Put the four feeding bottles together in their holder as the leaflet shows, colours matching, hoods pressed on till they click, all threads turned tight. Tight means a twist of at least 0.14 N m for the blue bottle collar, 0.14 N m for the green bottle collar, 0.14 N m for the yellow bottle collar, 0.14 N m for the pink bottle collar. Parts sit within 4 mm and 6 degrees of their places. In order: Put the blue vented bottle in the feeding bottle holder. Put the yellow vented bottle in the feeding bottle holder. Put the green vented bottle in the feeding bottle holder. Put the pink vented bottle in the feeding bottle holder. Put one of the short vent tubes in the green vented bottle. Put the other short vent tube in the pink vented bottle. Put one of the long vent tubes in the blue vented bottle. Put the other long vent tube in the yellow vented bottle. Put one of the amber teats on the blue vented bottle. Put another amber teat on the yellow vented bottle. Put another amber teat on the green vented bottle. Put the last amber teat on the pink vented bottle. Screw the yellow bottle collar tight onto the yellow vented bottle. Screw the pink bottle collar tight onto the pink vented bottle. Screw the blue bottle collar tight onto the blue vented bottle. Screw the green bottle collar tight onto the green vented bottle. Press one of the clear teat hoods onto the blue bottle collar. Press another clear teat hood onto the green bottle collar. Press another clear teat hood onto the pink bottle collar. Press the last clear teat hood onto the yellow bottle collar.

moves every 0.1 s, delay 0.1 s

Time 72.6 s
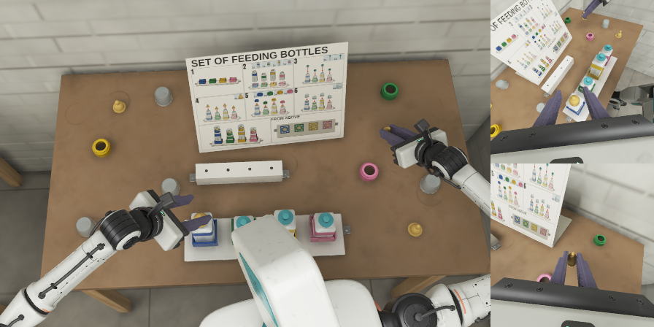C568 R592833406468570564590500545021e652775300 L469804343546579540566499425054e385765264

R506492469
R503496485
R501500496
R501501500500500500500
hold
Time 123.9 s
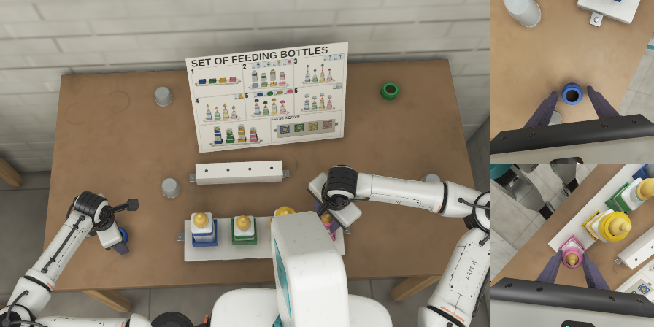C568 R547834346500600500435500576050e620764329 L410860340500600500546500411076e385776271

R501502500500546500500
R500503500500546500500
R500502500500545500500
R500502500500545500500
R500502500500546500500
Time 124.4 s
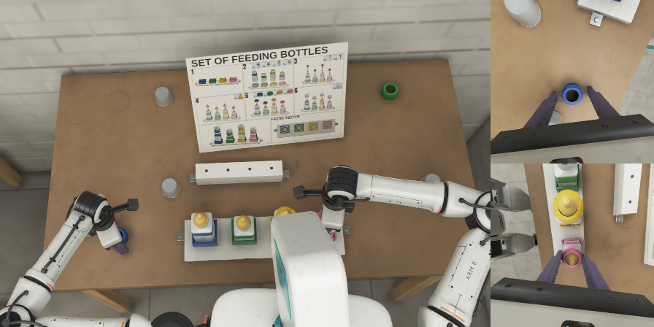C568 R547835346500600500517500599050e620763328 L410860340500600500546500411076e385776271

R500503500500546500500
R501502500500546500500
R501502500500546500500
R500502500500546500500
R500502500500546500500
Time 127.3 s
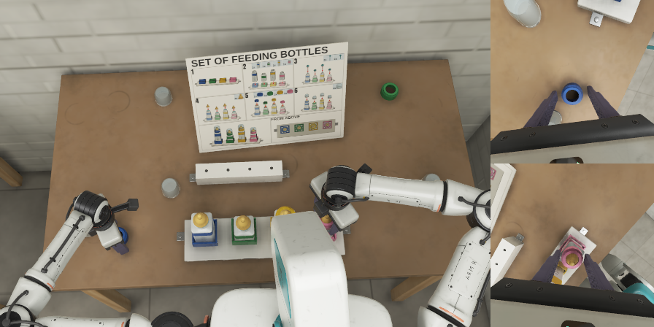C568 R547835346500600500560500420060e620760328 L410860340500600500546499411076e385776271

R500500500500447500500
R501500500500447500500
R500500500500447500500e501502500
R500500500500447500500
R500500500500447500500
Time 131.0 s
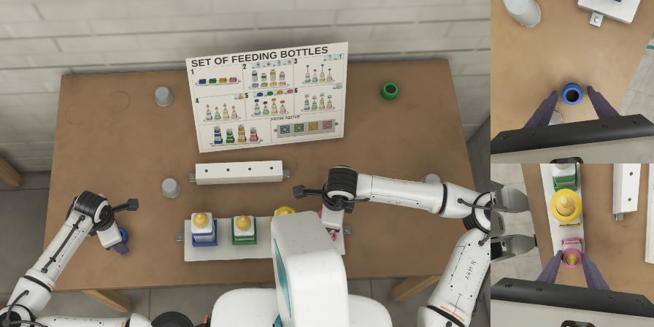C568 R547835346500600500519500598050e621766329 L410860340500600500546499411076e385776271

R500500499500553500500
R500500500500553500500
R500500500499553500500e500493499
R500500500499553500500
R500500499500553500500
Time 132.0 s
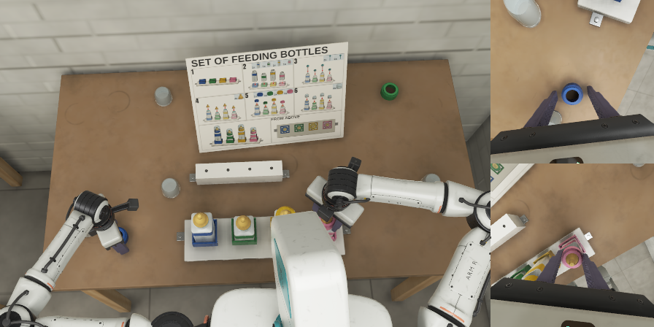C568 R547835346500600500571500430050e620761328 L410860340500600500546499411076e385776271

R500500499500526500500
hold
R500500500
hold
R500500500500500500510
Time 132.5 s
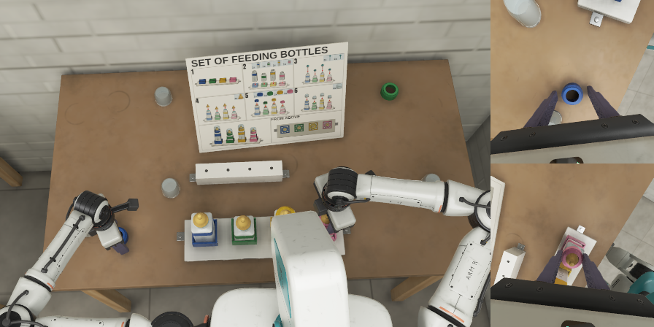C568 R547836346500600500535500406050e620759328 L410860340500600500546499411076e385776271

hold
hold
hold
R500500500500494500500
R500500500500473500500
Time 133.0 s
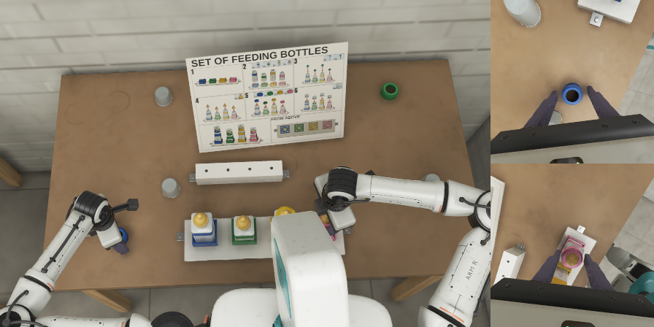C568 R547836346500600500535500406060e620759328 L410860340500600500546499411076e385776271

R500500500500455500500
R500500500500448500500
R500500500500447500500
R500500500500447500500
R500500500500447500500
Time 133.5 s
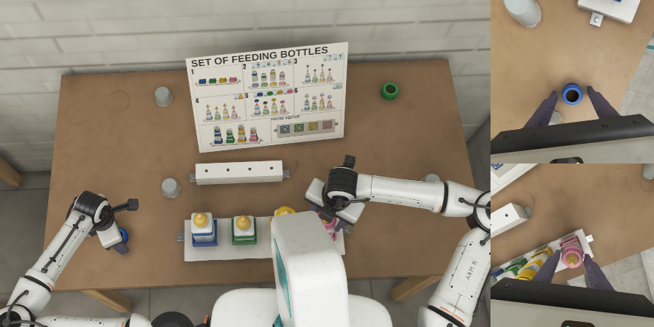C568 R547836346500600500587500450060e620762328 L410860340500600500546499411076e385776271

R500500500500448500500e501501500
R500500500500448500500
R500500500501447500500
R500500500500447500500
R500500500500447500500
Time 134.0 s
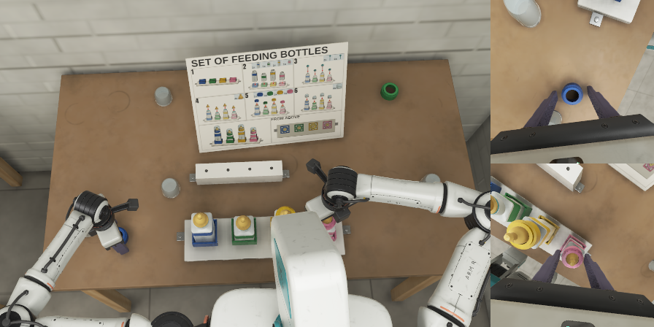C568 R547836346500600500582500557060e620764328 L410860340500600500546499411076e385776271

R500501500500447500500
R500500500500447500500e500501500
R500500500500448500500
R500500500500448500500
R500500500500447500500
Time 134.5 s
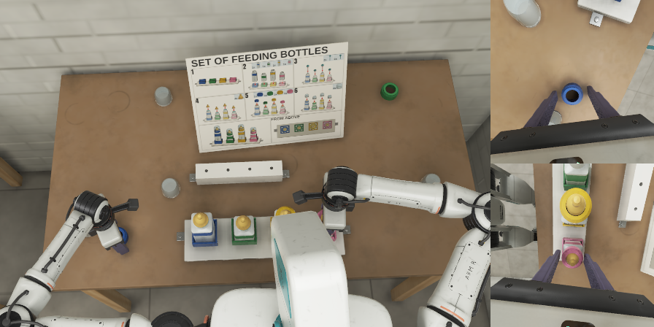C568 R547836346500600500495500600060e620766329 L410860340500600500546499411076e385776271

R500500500500447500500
R500500500500447500500
R500500500500447500500e500501500
R500500500500448500500
R500500500500448500500
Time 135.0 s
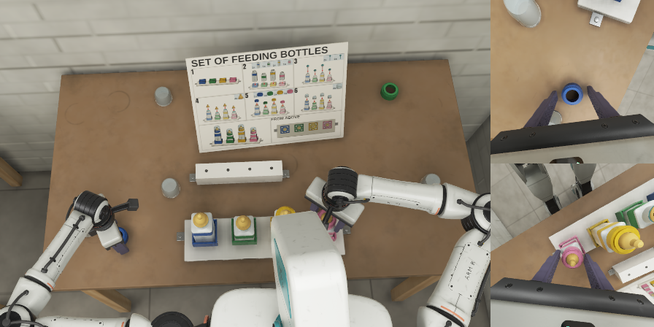C568 R547836346500600500412500548060e621769329 L410860340500600500546499411076e385776271

R500500500500454500500
R500500500500474500500
hold
hold
R500500500500500499484
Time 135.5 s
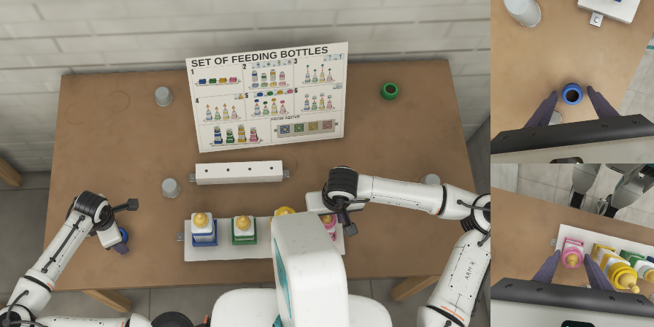C568 R547836346499600500401499486060e621770329 L410860340500600500546499411076e385776271

hold
hold
hold
hold
hold
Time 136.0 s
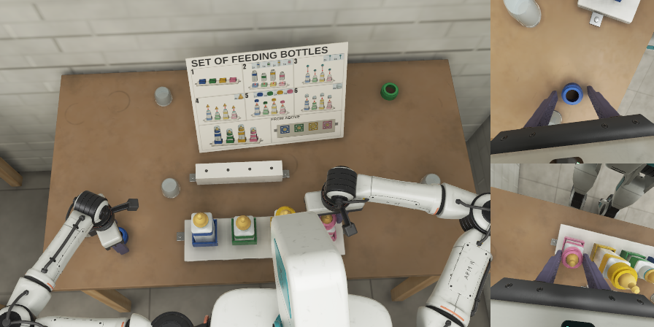C568 R547836346500600500401500486050e620770329 L410860340500600500546499411076e385776271

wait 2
R500500500500521500490
R500500500500542500500e502496499
R500500500500548500500
R500500500500549500500
R500500500500549500500
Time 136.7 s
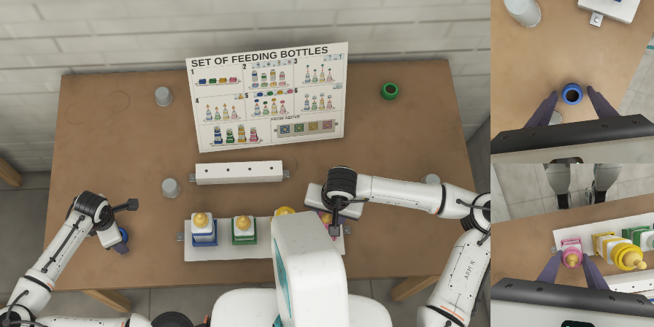C568 R547836346500600500404500527050e620769329 L410860340500600500546499411076e385776271

R500500500500548500500
R501500500500549500500e501496499
R501501500500549500500
R500501500500549500500
R500500500500549499500
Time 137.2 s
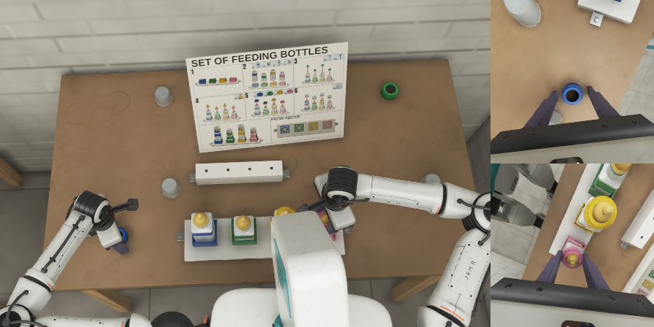C568 R547836346500600500474500597050e621768329 L409860340500600500546499411076e385776271

R500500500500548499500e499494500
R501500500500548500500
R501500500500549500500
R500500499500549500500
R500500499500549499500
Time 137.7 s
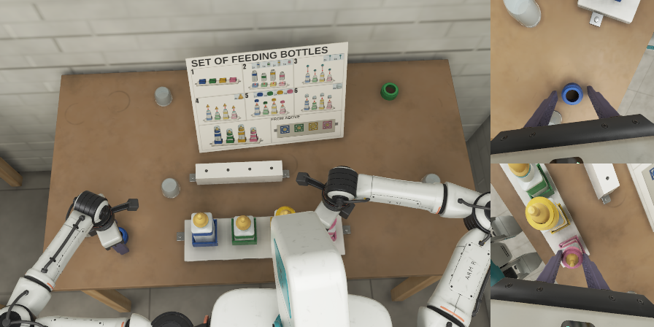C568 R547836346499600500563500578050e621766328 L410860340500600500546499411076e385776271

R500500500500549499500e499493500
R500500500499549500500
R500500500500546500500
R500500499500535500500
R500500499500523500500
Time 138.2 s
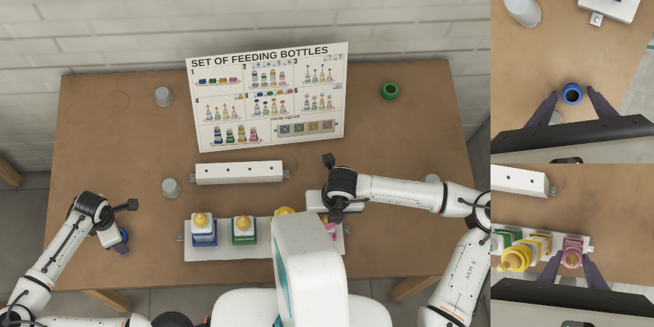C568 R547836346500600500600500496050e620763328 L410860340500600500546499411076e385776271

R500500499499518500500
R500500499499517500500
R500500500500513500500
R500500500500508500500
R500500500500506500500
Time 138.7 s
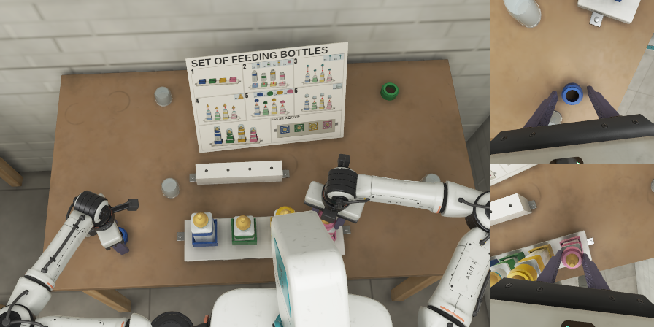C568 R547836346500600500593500464050e620763328 L410860340500600500546499411076e385776271

R500500500500506500500
R500500500500507500500
R500500500500498500500
hold
hold
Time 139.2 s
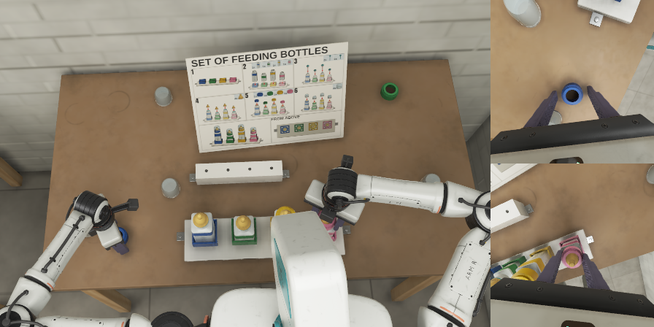C568 R547836346500600500589500455050e620763328 L410860340500600500546499411076e385776271

hold
hold
R500500500500500500525 L500500500500500500467
hold
hold
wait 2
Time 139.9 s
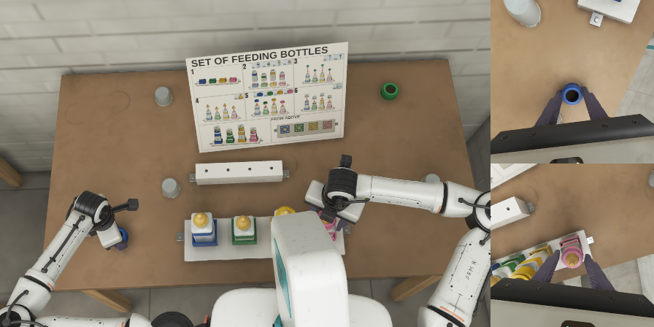C568 R547836346500600500591500458062e620763328 L410860340500600500546499411050e385776271

hold
R500493501 L500497500
R501478503 L500490500500500500490
R505474513 L500481500
R511487531 L500474500
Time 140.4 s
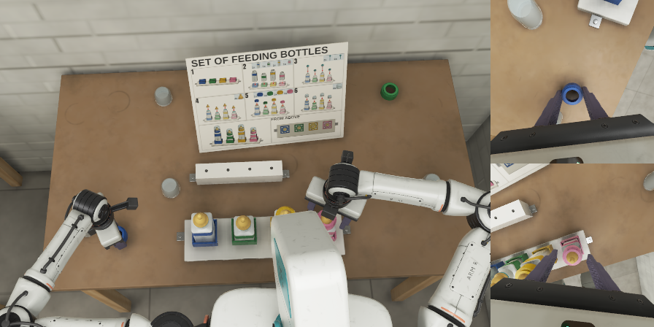C568 R548830347500600500591500459075e620761328 L410857340500600500546500411050e385776270

R514502540 L500474500
R512511534 L500478500500500500500
R507511522 L500485500
R503506510
hold
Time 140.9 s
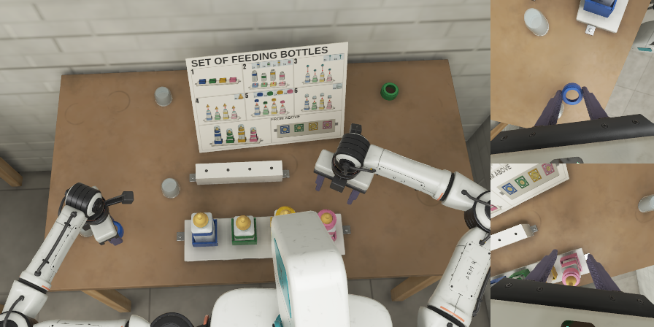C568 R553832363500600499591500458075e620763328 L410845340500600500546500411050e385775269

L500500500
hold
B500500504
B500500516
B500500532
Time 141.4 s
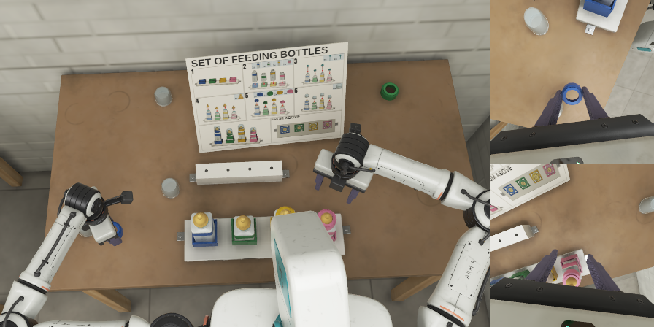C568 R552832363500600500591500459075e620763329 L409845339500600500547500412050e385775268

R498499500 L498501499 B500500548
B500500558
L499500499 B500500561
B500500558
B500500549
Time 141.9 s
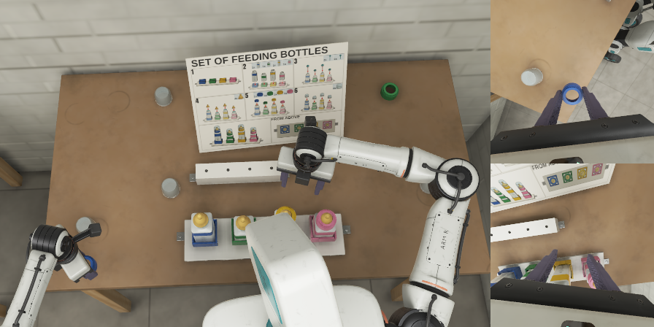C568 R531832367500600500597500476075e604763346 L395846317501600500562500421050e384775242

B500500534
L501500501 B500500516
R502501500
L501500501
hold
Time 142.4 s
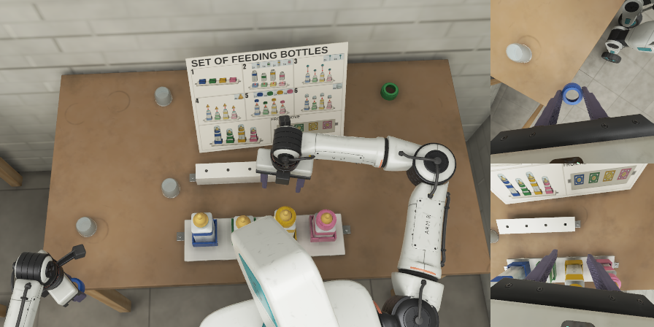C568 R519832367500600500599500487075e593763354 L389845303500600500570500428050e386775227

hold
R515502508501500500500 L506489503500497500500
R531504518503500500500 L514478507500493500500
R543506525504499500500 L528472514500484500500
R549507529505499499500 L539472519499474500500
